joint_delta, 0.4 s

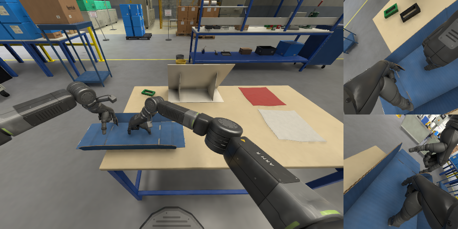R joints 77 -6 -80 52 92 -58 -42, 509 183 14, 1 2 -100, -2 100 2, 70, tips 16 -13 122, 15 100 125, 6 44 74, -10 40 66, -21 39 59. L joints 91 58 -89 93 79 -75 36, 507 323 73, -38 0 -93, -93 -1 38, 68, tips 15 12 123, 16 -99 125, 6 -44 74, -10 -40 67, -21 -39 60. Torso joints 241. Base. Head 0 39. Camera 119 0 534, 72 0 -69, 0 -100 0

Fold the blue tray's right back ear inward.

R489498491491493505497485t502505501i500491502m500500500r500500500l500500500 L511563486498521522432501t500500500i499495499m500500500r500500499l500500499 T498 B500500500
